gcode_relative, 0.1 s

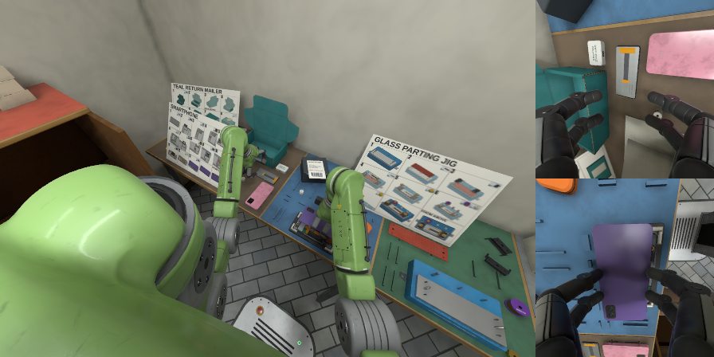R 469 40 73, 6 3 -100, -100 0 -6, 58, tips 18 -37 143, 18 37 143, -18 37 143, -18 -39 143. L 555 403 99, 44 0 -90, -90 0 -44, 59, tips 18 37 138, 18 -37 138, -18 -38 138, -18 38 138. Base. Camera 98 44 691, 54 35 -76, 54 -84 0

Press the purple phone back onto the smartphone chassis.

T1 G91 G1 X-3.8 Y2.2 Z-5.7 A-0.1 B0.5 C0.5 S42.8
T2 G91 G1 X0.0 Y0.0 Z0.0 A0.0 B0.0 C0.0 S58.8
